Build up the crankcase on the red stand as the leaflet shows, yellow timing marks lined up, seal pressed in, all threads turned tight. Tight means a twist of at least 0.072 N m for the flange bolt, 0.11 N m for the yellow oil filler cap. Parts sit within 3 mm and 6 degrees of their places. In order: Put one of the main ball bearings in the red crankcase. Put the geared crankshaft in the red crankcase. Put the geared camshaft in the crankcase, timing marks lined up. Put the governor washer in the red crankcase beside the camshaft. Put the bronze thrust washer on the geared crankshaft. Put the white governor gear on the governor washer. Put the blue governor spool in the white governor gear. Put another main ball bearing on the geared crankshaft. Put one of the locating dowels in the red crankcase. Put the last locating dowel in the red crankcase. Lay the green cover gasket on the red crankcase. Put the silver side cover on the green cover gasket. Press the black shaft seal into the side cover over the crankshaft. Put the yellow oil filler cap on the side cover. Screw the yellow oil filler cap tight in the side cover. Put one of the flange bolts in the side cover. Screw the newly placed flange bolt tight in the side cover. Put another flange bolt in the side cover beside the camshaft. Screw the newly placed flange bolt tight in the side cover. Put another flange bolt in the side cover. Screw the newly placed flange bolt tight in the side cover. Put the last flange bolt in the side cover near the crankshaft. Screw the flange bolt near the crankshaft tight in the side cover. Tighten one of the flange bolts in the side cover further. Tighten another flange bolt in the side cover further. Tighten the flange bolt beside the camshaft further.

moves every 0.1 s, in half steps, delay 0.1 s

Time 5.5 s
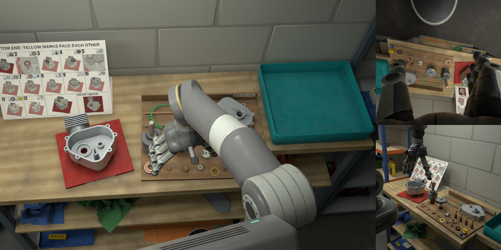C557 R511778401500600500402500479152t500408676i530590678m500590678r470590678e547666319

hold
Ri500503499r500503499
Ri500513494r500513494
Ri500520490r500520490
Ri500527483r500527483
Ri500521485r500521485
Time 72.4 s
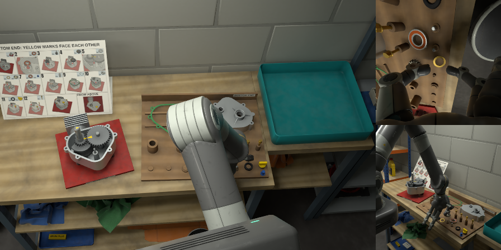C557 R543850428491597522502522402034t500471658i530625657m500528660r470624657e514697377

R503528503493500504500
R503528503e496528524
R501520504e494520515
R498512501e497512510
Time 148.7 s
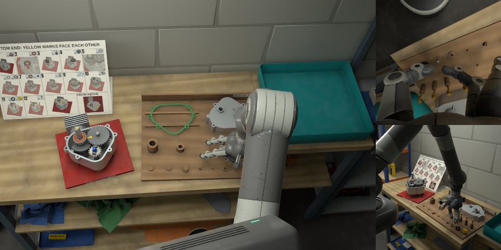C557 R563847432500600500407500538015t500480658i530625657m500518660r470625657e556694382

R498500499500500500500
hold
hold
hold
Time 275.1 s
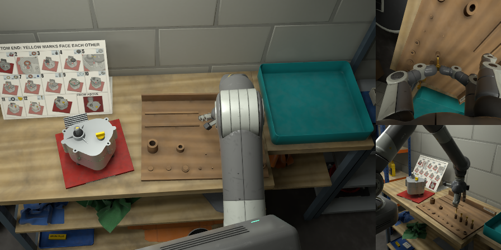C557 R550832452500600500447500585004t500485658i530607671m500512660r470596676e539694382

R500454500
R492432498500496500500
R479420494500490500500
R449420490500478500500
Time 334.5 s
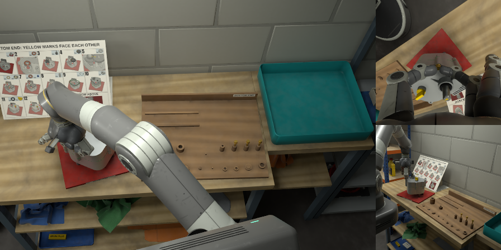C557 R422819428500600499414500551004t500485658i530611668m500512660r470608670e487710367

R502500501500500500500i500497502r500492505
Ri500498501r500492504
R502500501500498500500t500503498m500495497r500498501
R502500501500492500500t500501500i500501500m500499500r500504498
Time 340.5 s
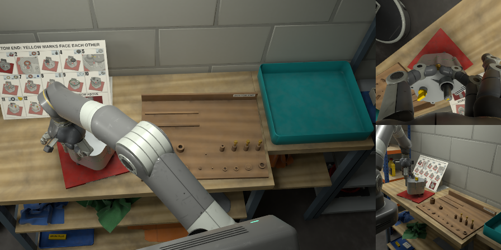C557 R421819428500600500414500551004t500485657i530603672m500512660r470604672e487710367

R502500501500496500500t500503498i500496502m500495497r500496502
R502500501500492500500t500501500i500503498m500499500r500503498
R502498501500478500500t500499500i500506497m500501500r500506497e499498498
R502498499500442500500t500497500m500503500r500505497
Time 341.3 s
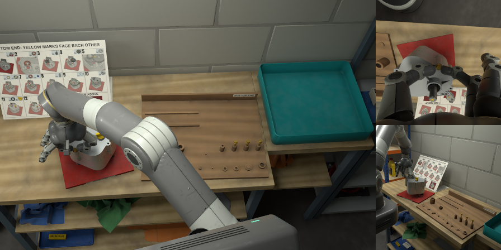C557 R422819428500600500404500472010t500482657i530607670m500515660r470608670e491710371

R500500500500414500500i500514490r500514490
R499500502500452500500i500510492r500510492
R500500500500486500500i500506494r500506495
Ri500504496r500503497
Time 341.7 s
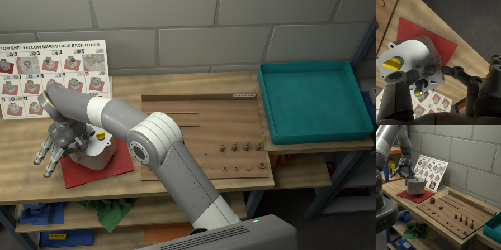C557 R422819428500600500423500436011t500482657i530621659m500516660r470621660e493710373

Ri500503498r500504496
Rt500505500m500495500r500503497
R500500500500498500500
R500500500m500495500
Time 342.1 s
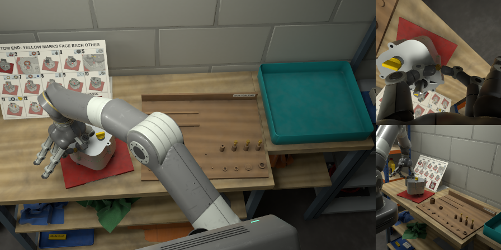C557 R422819428501600500423500436005t500484658i530625657m500513660r470621660e493710373

R500500500500502500500t500499500m500499500
R500502500500518500500t500501499m500497498r500503497
R500502500500558500500t500503498i500496503m500494496r500499500
R499500502500592500500t500502499i500494505m500496498r500497502
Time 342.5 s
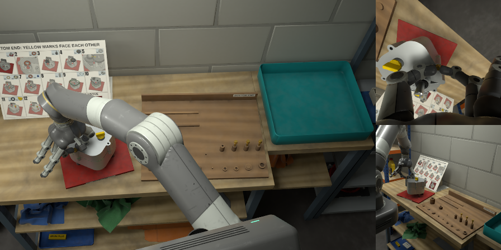C557 R422819428500600500412500453004t500485658i530623659m500512659r470619662e492710372

R501500502500602500500i500494505r500498502
R501500502500604500500t500503498m500495498
R502500501500604500500i500499501m500494497r500501499
R502500501500590500500t500504498i500498501m500493497r500499501
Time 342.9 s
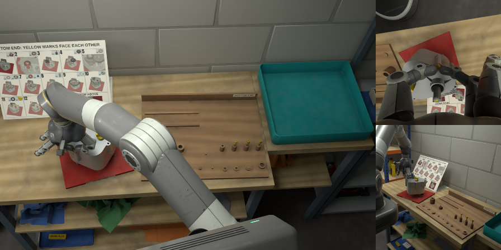C557 R421819428500600500405500530004t500485657i530614666m500512660r470615666e488710368

R502500501500550500500i500498502r500497502
Rt500505497i500497502m500492496r500498502
Ri500493504r500497502
R502502501500500500500r500497502
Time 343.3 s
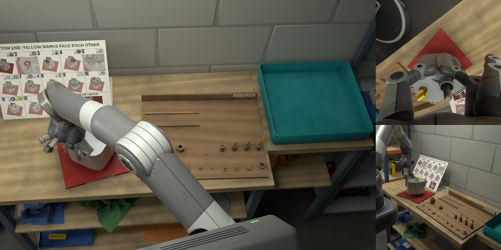C557 R421819428500600499414501551004t500485658i530610669m500512660r470611668e487710367

Ri500494504
Ri500493504
R502500501500498500500t500503498i500496502m500494497r500501499
R502500501500492500500t500501500i500501499m500499500
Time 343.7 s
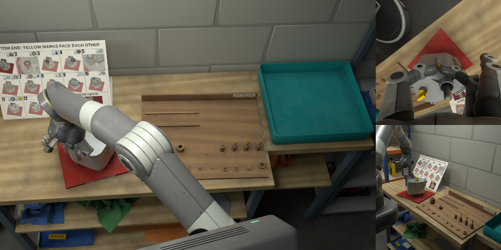C557 R421819428500600500414500551004t500485657i530601674m500512660r470605672e487710367

R502498501500476500500t500499500i500505497m500501500r500502499
R502500501500442500500t500497500m500503500
R502500499500412500500t500496500m500503500
R501500498500400500500t500497500
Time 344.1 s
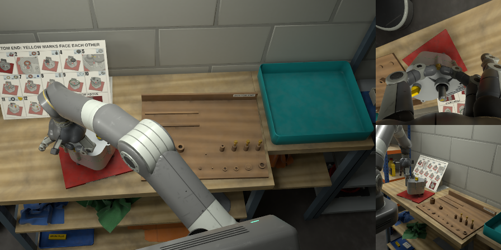C557 R422819428501600500401501512009t500483658i530605671m500515660r470605672e490710369

R500500500500398500500i500502499m500502500r500503498
R500500500500400500500i500508495r500509494e513502514
R500500500499414502500i500513491r500507495
R499500498499452502500i500513490r500512491
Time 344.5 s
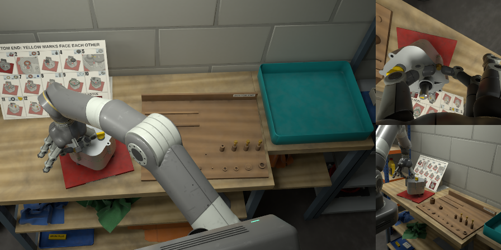C557 R422820428500600500419500441012t500481657i530613666m500516660r470610669e493710373

R502498501500486500500i500510492r500508493
Ri500506495
R500500500i500504497r500505496
Rt500505500i500502498m500495500r500510491
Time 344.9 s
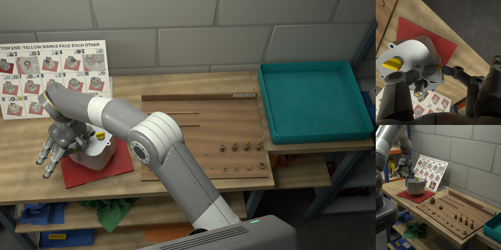C557 R422819428500600500423500436012t500481657i530624658m500516660r470615666e493710373

R500500500500502500500i500501499
R498500499500504500500m500495500
R500500500500506500500t500504500m500501500
R500500500500520500500t500500499i500502498m500498498r500505495
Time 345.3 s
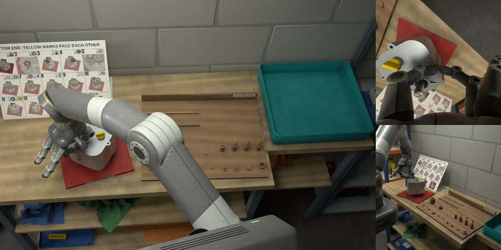C557 R422819428500600500421500439005t500485658i530622659m500513660r470619662e493710373

R500502500500556500500t500502498i500499500m500494497r500503498
R498502499500588500500t500503497i500495504m500491495r500498502
R499500502500600500500t500502499i500494505m500494498r500495504
R501500502500602500500t500503498i500496503r500493505
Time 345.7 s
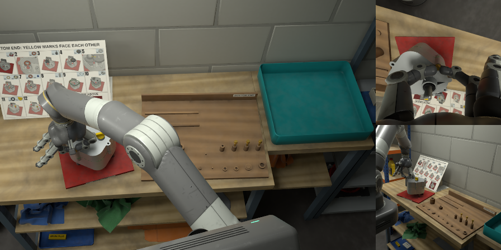C557 R422820428500600500400500492004t500485657i530615666m500512659r470618663e490710370

R501500502500602500500t500504498i500497502m500493497r500494504
R502502501500588500500t500505497i500497502m500492496r500494504
R502502501500548500500i500495504r500492505
Ri500494504r500492505
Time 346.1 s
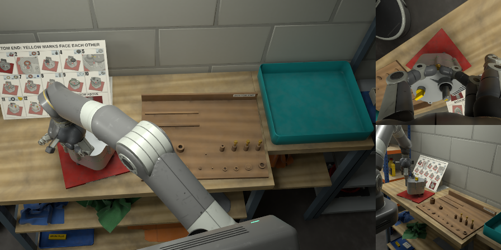C557 R421819428500600500414500551004t500485657i530611668m500512660r470609669e487710367

Ri500497502r500493504
Rr500494503
R502500501t500503499i500503498m500495498r500498501
R502500501500492500500t500501500i500502499m500499500r500502499
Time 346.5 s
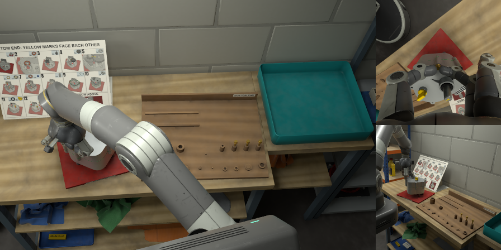C557 R421819428500600500414500551004t500485657i530605672m500512660r470601673e487710367

R502498501500476500500t500499500m500501500r500504498
R502500501500442500500t500497500m500503500
R500500500500412500500t500496500
R501500498500400500500t500498500m500502500
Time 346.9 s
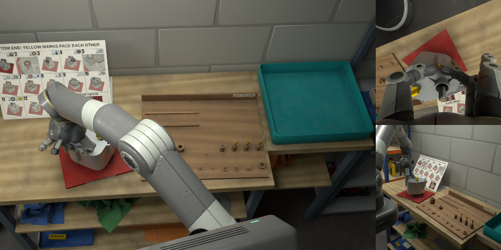C557 R422820428500600500401500512008t500483658i530606671m500514660r470605672e490710369

R501500498500400500500t500499500i500505496m500502500r500506496
R500500500500400500500i500510493r500512492
R500500500500412500500i500510492r500514490
R500500500500452500500i500511491r500512491
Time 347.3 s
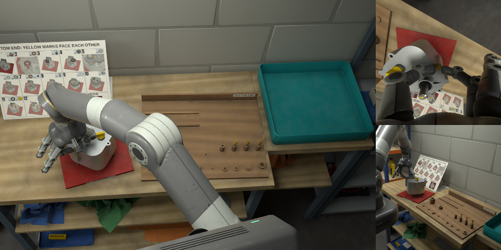C557 R422820428500600500419500441011t500482657i530616665m500516660r470616665e493710374

R500500500500486500500i500505496r500508493
Ri500505496r500505496
Ri500505496r500502498
Rt500505500i500506494m500495500
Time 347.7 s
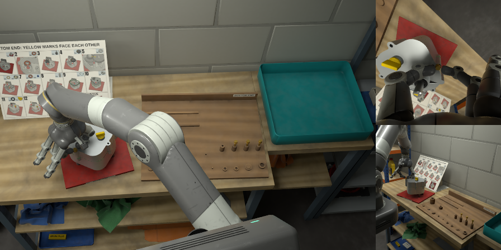C557 R422820428500600500423500436011t500482657i530620662m500516660r470622660e494710374

R501500498500500500500
Rm500495500
R500500500500502500500t500499500m500499500
R500500500500518500500t500501499i500504497m500496498r500502498
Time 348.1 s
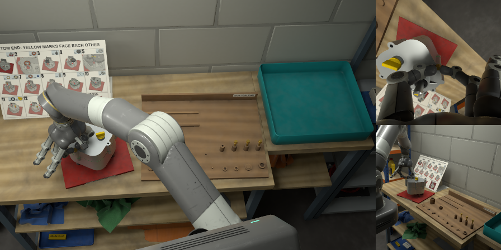C557 R422819428500600500423500437005t500485658i530619662m500513660r470622660e494710374

R500502500500558500500t500502498i500501499m500495497r500498501e486498484
R502502501500590500500i500499501r500497502
R502500501500602500500t500503499i500496503r500498502
R502500501500604500500i500495504r500501500
